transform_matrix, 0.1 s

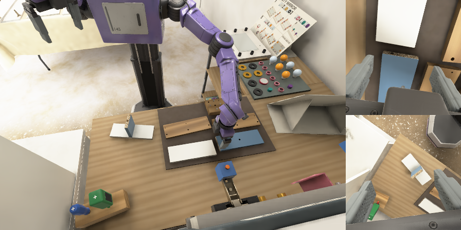R 493 -73 541, -1 -18 -98, -85 51 -8, 94. L 591 473 92, 0 0 -100, -97 -23 0, 93. Base. Camera 953 288 799, -56 -5 -83, -6 100 -2
right matrix: -0.521 -0.853 -0.013 0.493 -0.838 0.515 -0.182 -0.073 0.162 -0.084 -0.983 0.541; gripper: 0.094
left matrix: 0.230 -0.973 -0.003 0.591 -0.973 -0.230 -0.004 0.473 0.003 0.004 -1.000 0.092; gripper: 0.093
base: 0.000 0.000 0.000

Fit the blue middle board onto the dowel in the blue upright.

right matrix: -0.521 -0.853 -0.014 0.493 -0.838 0.515 -0.182 -0.074 0.163 -0.083 -0.983 0.541
left matrix: 0.231 -0.973 0.001 0.592 -0.973 -0.231 0.003 0.476 -0.002 -0.002 -1.000 0.069
